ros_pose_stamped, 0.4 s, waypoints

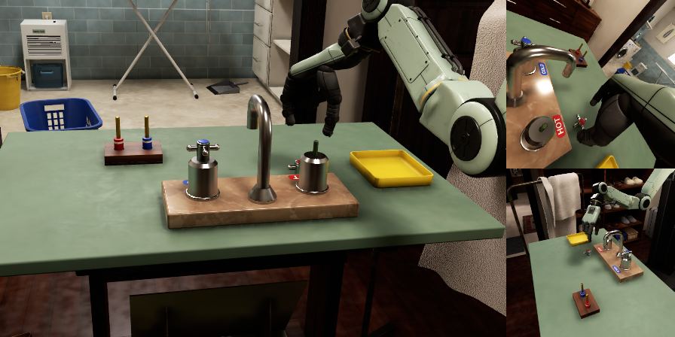R 741 -141 931, 1 0 -100, 95 32 0, 42, tips 19 14 149, 19 98 150, 8 52 89, -13 48 79. Base. Camera -83 557 1278, 76 -53 -39, -55 -83 4
pose: {position: {x: 0.7413, y: -0.1406, z: 0.9310}, orientation: {x: 0.582, y: 0.813, z: 0.000, w: 0.003}}
gripper: {position: 0.0421}
thumb: {thumb_x: 0.0190, thumb_y: 0.0140, thumb_z: 0.1490}
index: {index_x: 0.0190, index_y: 0.0981, index_z: 0.1501}
middle: {middle_x: 0.0084, middle_y: 0.0521, middle_z: 0.0890}
ring: {ring_x: -0.0133, ring_y: 0.0482, ring_z: 0.0795}
base: {forward: 0.0000, left: 0.0000, turn_left: 0.000}

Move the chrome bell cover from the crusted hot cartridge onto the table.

pose: {position: {x: 0.6894, y: -0.1125, z: 0.9557}, orientation: {x: 0.755, y: 0.655, z: -0.001, w: 0.000}}
gripper: {position: 0.0425}
thumb: {thumb_x: 0.0192, thumb_y: 0.0136, thumb_z: 0.1490}
index: {index_x: 0.0194, index_y: 0.0978, index_z: 0.1501}
middle: {middle_x: 0.0083, middle_y: 0.0521, middle_z: 0.0891}
ring: {ring_x: -0.0133, ring_y: 0.0482, ring_z: 0.0792}
